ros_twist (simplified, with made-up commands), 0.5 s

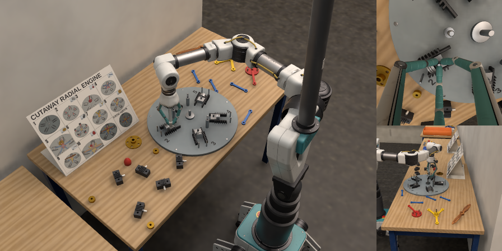R 583 30 47, 0 0 -100, -98 -19 0, 7, tips 0 -9 200, 8 5 199, -9 5 200. Base. Camera -163 893 1346, 39 -52 -76, -80 -59 -1

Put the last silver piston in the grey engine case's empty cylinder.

twist: {linear: {x: 0.000, y: 0.000, z: 0.000}, angular: {x: 0.00, y: 0.00, z: 0.00}}
gripper: {position: 0.000}
thumb: {thumb_x: 0.000, thumb_y: 0.016, thumb_z: -0.006}
index: {index_x: -0.021, index_y: -0.014, index_z: -0.009}
middle: {middle_x: 0.024, middle_y: -0.013, middle_z: -0.011}
cmd_vel: {linear: {x: 0.000, y: 0.000}, angular: {z: 0.000}}
